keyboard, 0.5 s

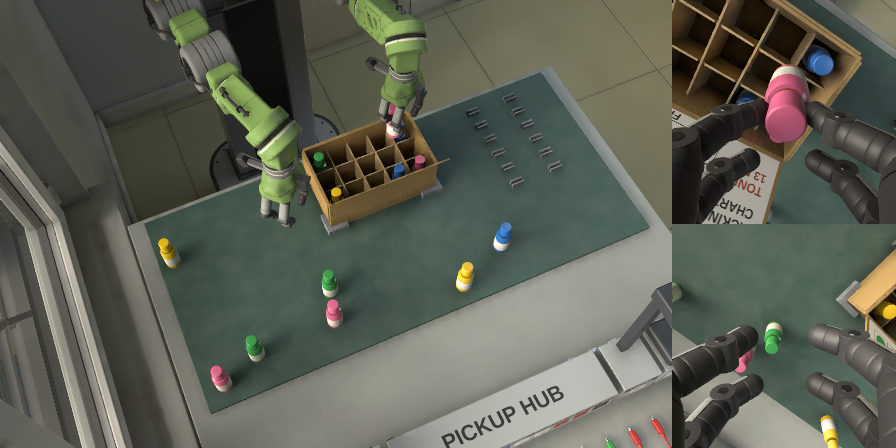R -154 1340 750, -1 100 0, 40 0 92, 31, tips 19 -23 146, 18 23 147, -18 23 147, -18 -23 147. L 80 1412 1014, -1 100 2, 60 -1 80, 19, tips 18 19 146, 18 -16 147, -18 -24 147, -18 23 147. Base. Camera 1647, -4 88 47, 100 4 0

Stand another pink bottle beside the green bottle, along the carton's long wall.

L> a98 f4 s17 i1 j1 x15
